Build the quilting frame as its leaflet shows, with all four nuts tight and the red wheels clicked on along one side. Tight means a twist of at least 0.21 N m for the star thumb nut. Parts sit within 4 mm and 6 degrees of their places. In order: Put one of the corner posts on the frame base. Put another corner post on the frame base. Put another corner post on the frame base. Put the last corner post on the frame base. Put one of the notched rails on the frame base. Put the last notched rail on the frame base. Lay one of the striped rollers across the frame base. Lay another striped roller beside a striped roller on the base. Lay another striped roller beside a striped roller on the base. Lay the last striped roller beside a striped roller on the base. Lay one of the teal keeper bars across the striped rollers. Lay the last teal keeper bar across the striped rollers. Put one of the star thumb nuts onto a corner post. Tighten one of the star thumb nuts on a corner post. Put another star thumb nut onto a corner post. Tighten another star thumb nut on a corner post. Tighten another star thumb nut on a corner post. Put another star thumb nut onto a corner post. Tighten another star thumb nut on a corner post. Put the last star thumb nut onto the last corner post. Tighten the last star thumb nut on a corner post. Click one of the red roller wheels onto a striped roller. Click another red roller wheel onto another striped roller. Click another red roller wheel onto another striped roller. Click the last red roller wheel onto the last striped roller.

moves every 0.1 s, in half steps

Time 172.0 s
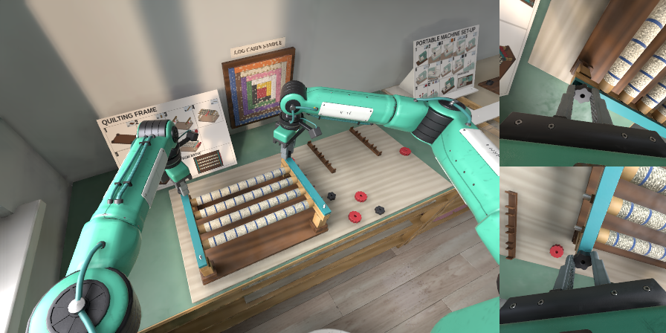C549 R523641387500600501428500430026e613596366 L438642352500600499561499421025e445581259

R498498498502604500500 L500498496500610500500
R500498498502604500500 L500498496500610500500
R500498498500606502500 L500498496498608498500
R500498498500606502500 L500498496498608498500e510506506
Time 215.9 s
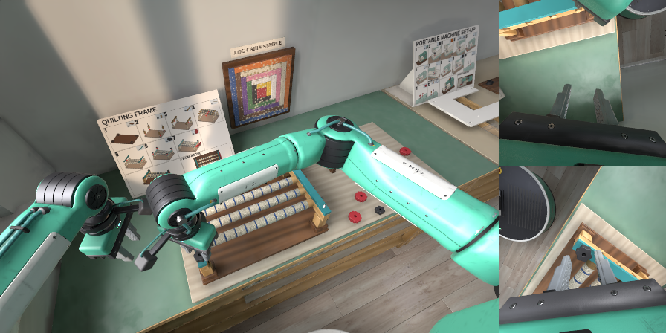C549 R461634303500600499407500537038e542591346 L423629302500600500507500400037e415572209

R553438517502458502504 L542496500500402500500e508482510
R581452526500436502500 L544494500500398500500e508482510
R599468533500418502500 L544496500500398500500e508484510
R608478537500408502500e594488549 L542496500500398500500e508484510
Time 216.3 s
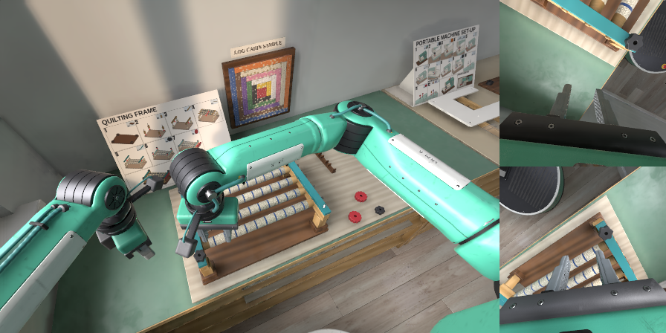C549 R476624308498600499400498494042e555587354 L431628302500600501572501430037e416567210

R612484537500406500500e604478545 L542496498500398500500e509482512
R614488537502404500500 L542496498500398500500e510480510
R616492538502404500500 L542496498500398498500e511482517
R616496540500404500500 L542496498500398498500e511480515
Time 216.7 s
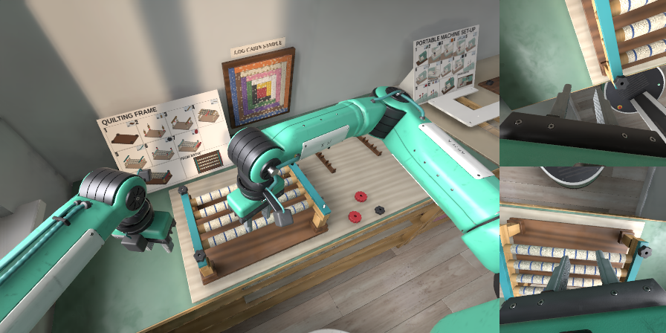C549 R499621316499600500427499431042e577585363 L440628302500600500600500497037e418563212

R616498540500402500500 L540496498500396500500e513476515
R614498537500402500500e623504514 L540496498500396500500e513476515
R614498537500404500500e630494506 L540496498500398500500e515476515
R614500537500404500500e630504498 L540496496500398498500e515476515
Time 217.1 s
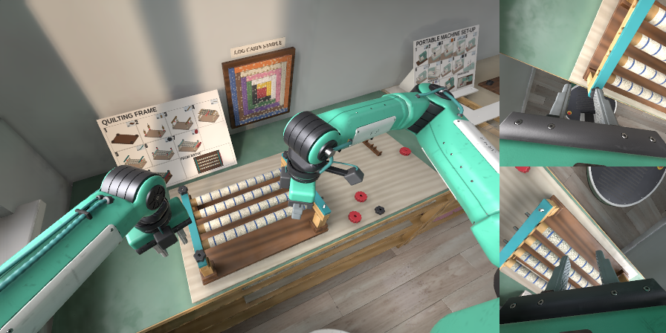C549 R523621324499600499489499401042e603586366 L448627302499600500575501566037e421557214

R614500537502404500500e629518490 L540496496500398498500e517474515
R612498537502404500500e629520480 L540498498500402500500e517474517
R612500537500404500500e630520470 L536502496500408500500e517476515
R610504535500404498500e628518460 L528510497500426500500e515484517
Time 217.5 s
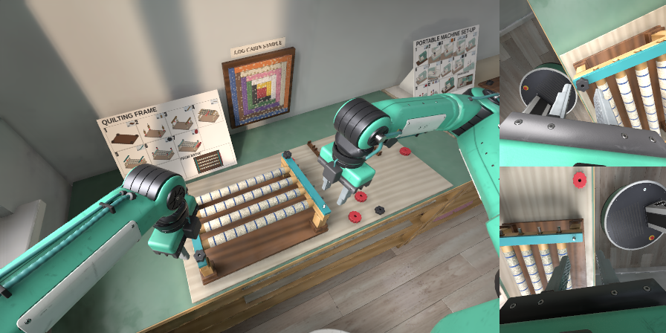C549 R547621332499600499556500417042e632590362 L456627302500600500513500599037e425551217

R607512533502404500500 L520518497500448500500e509494514
R599528531502404500500 L510520496500472500500
R591544528500406498500 L504516496502488500500
R583560526500406498500 L500510498
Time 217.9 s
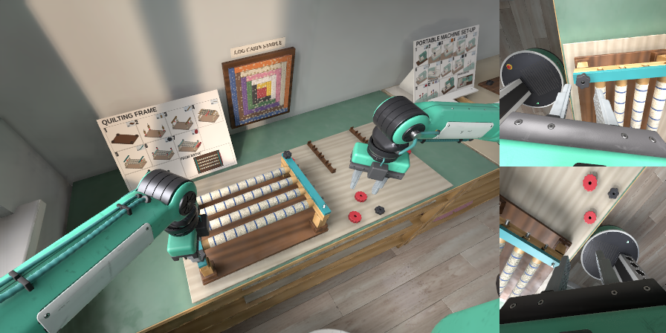C549 R568627339499600499596500472042e658593350 L459631302500600500488500599037e426550219

R581572526502404500500
R581578526502404500500
R581580524502404500500
R575580522502408500500 L500498496
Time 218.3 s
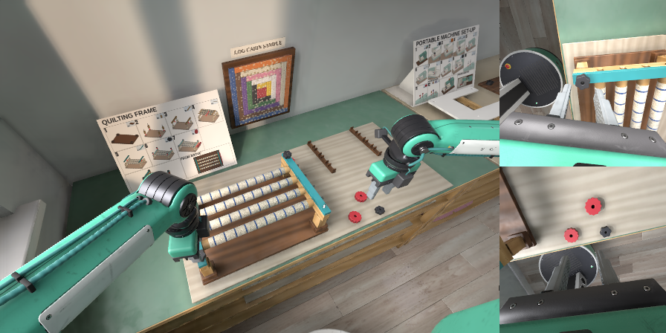C549 R585644345499600500592501540042e677592333 L459632302500600500487500599037e426551219

R569576521502414500500
R553566517502432498500
R537556512502452498500
R520538505502474500500
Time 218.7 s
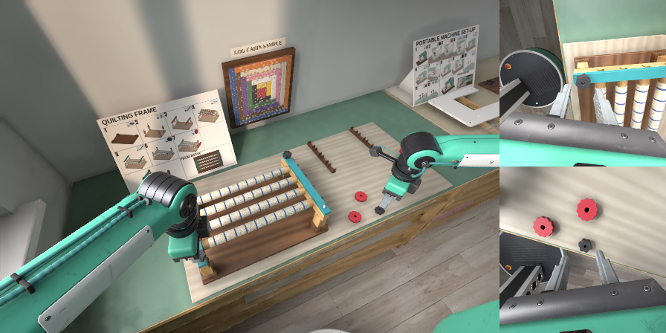C549 R597659349500600500561500579042e684588324 L459632302500600500487500599037e426551219

R508522500500490500500
R502508498
R500502498
hold
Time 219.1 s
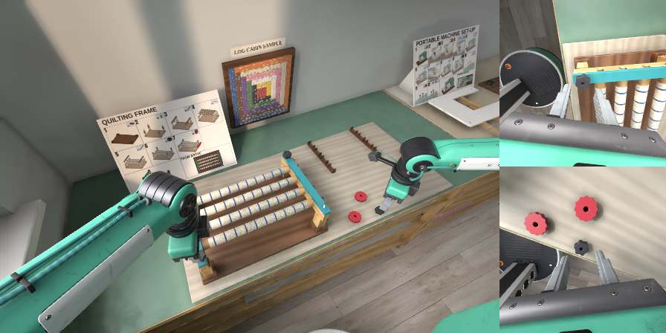C549 R598662349500600500557500582042e685588323 L459632302500600500488500599037e426551219

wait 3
R496498496
R496498494
hold
hold
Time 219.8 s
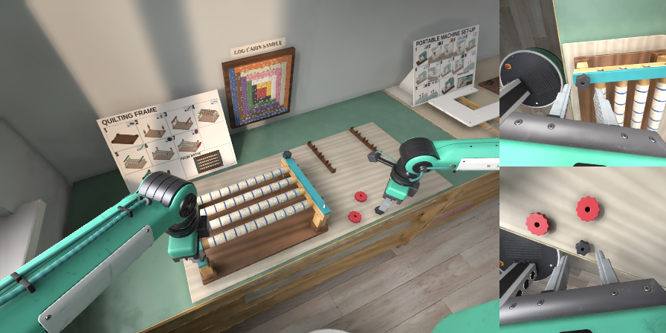C549 R597662349500600500557500582042e684588323 L459632302500600500488500599037e426551219

R500500498e496488506 L500500498e498496508
R498510498 L498510498e496500508
R498526498 L498524496500500498500e496508508
R500542498 L496540496
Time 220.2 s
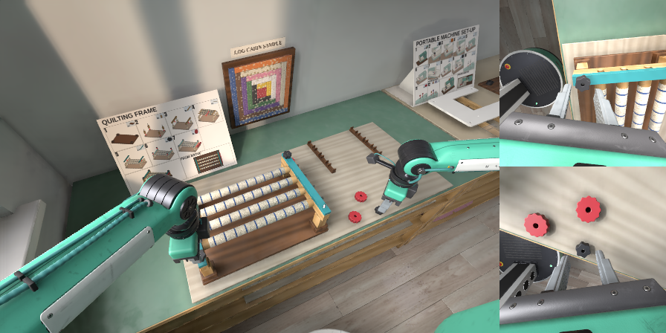C549 R597665349500600500557500582042e683587325 L459634302500600500487500599037e425551220

R500546498502500502500 L496542496500498500500
R500536498 L498532498
R500520498 L500516498
L500506496
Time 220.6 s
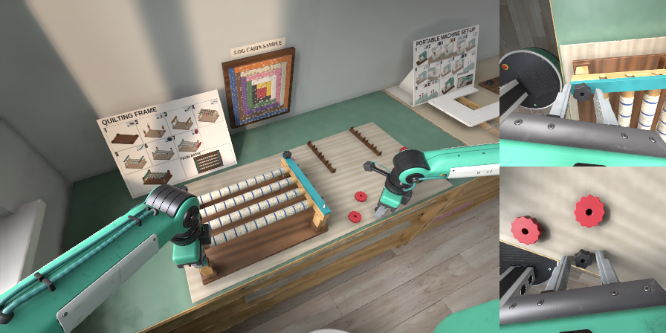C549 R597673349499600501557500582042e682587327 L459641302500600500487500599037e425554221

R500500498
hold
R500498498500500500460 L500498498500500500463
R500498498500500500460
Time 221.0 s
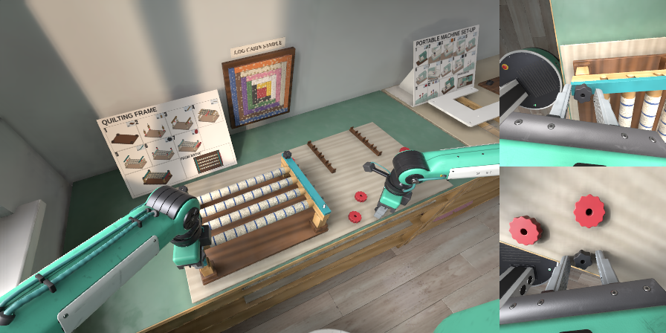C549 R597673349499600501557500582032e682587327 L459642301500600500487500599027e424554221

R500498498500500500468
hold
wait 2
R498490498
R498478496
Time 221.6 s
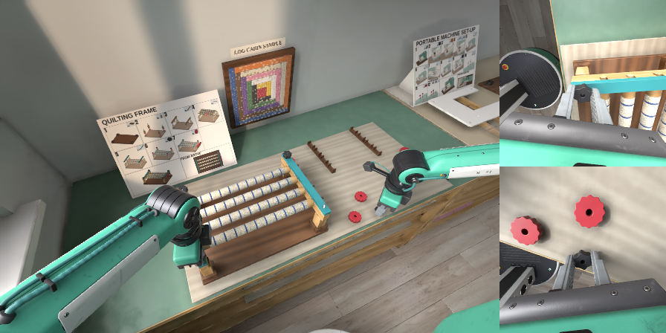C549 R597672349499600501557500582027e682587327 L459642302500600500487500599026e424554221

R488460493500496500500
R474444491500490500500
R451432488500480500500
R429424481500472500500
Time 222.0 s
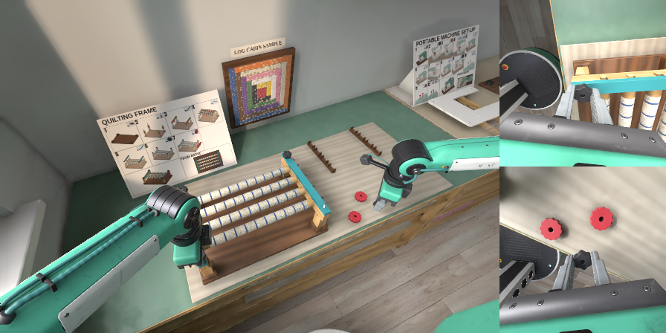C549 R590660347499600501549500587027e681588328 L459642302500600500487500599026e425554221

R409422476500466498500
R399424473500462500500
R395426473500460500500
R395426471500458500500e382518588
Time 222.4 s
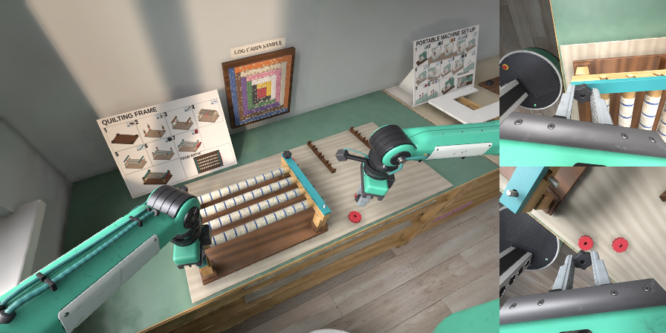C549 R569645342499600501523499597027e664595345 L459642302500600500487500599026e425554221

R395424471500458500500e370512582
R397426473500460500500e369502570
R409450474498466500500e381500554
R423476478500472500500
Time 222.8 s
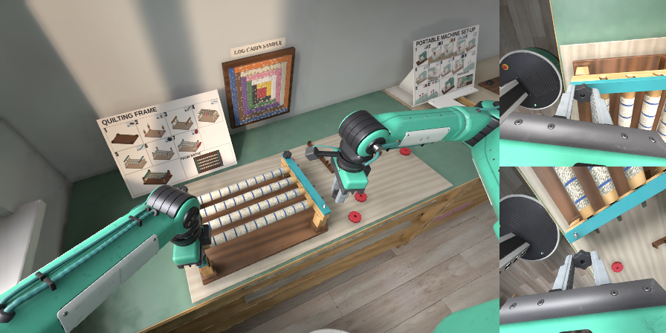C549 R549633337500600500496500600027e639596360 L459642302500600500487500599026e425554221

R451506484500480500500
R470522491500488502500
R490530494
R498522496
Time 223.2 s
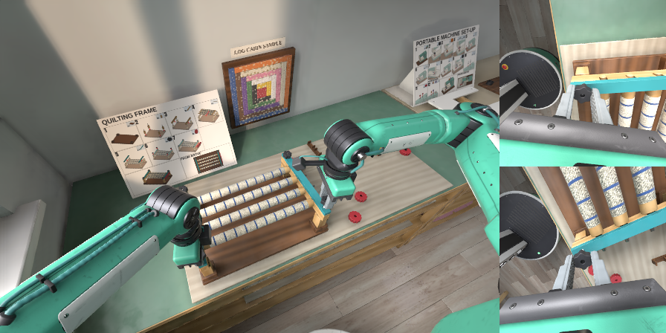C549 R543637336500600500488499599027e630598362 L459642302500600500487500599026e425555221

R500510498
hold
R500498498
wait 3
R500498498500500502500
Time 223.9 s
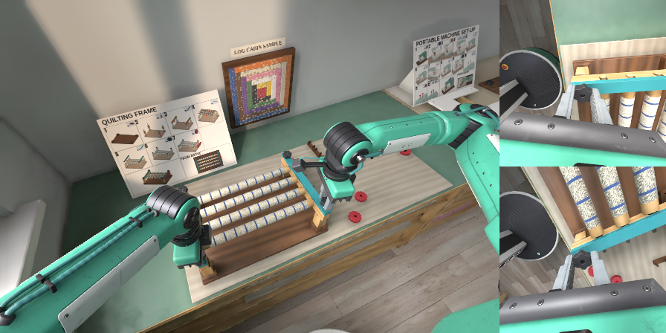C549 R543638336499600500488499599027e630599362 L459642302500600500487500599026e425555221

R502498496500500506500
R504500496500500508500
R504502496500500508500
R502504498
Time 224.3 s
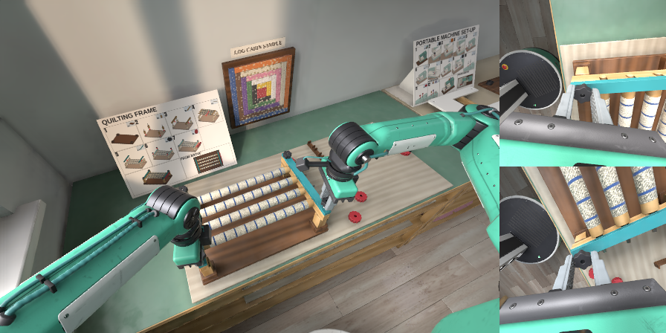C549 R544638336495600500488499599027e634599361 L459642302500600500487500599026e425555221

R500506498
R500508496
R500510496
R500498498
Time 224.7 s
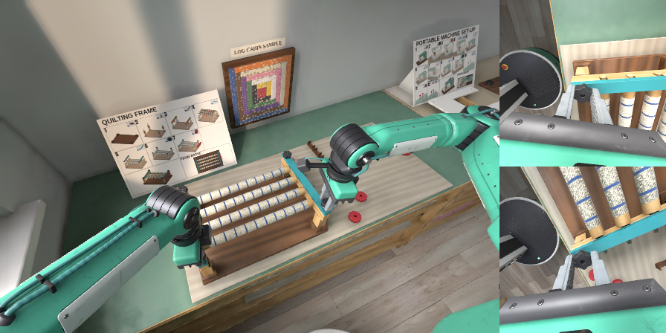C549 R544639336494600500488499599027e635600361 L459642302500600500487500599026e425555221

hold
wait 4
R500500496
R500502496
R500504496
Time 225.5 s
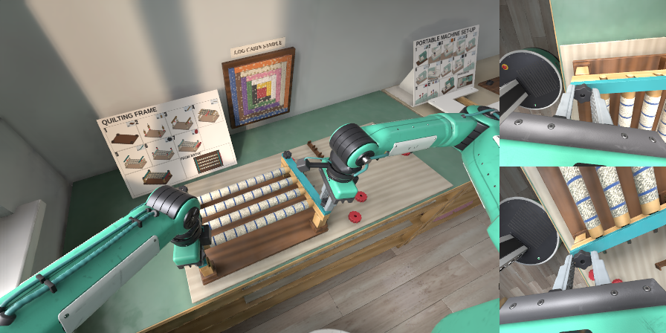C549 R544639336494600500488499599027e634600361 L459642302500600500487500599026e425555221

R500508496
R500498498
hold
hold
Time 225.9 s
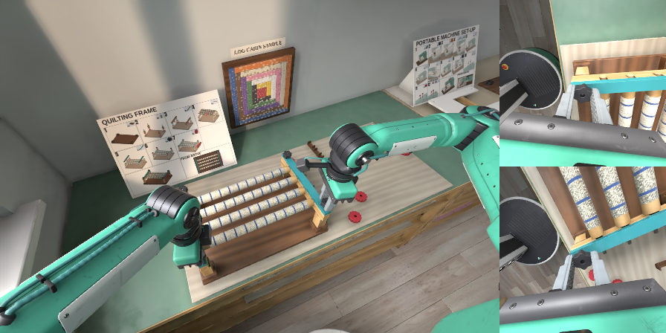C549 R544639336494600500488499599027e634600361 L459642302500600500487500599026e425555221

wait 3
R500500496
R500504496
R500506498
R500506498
